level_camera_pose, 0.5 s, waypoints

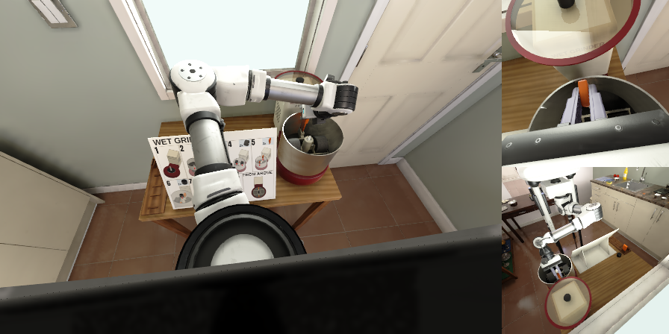R 219 449 516, -7 77 63, 99 0 11, 13. Base. Head -6 58. Camera 1432, 0 85 53, 100 0 0
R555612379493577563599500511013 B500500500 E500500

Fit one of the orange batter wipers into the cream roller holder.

R555615379493577563599500511000
